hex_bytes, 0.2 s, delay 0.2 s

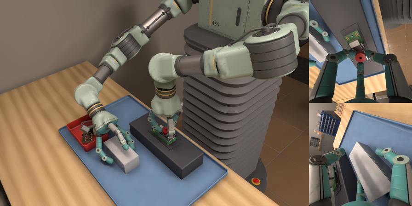R -137 675 601, 55 51 -66, -33 86 40, 83, tips 0 -50 147, 43 25 146, -43 25 146. L 14 620 638, 0 100 0, 71 0 70, 29, tips 0 22 146, 20 -11 146, -20 -11 146. Base. Camera 725, -3 62 78, 100 4 0

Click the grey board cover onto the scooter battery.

8008008008008008008518008368007DD7E78008247E680080680580380E80D2B8C7880080E8018137F78037F27F9803800800800
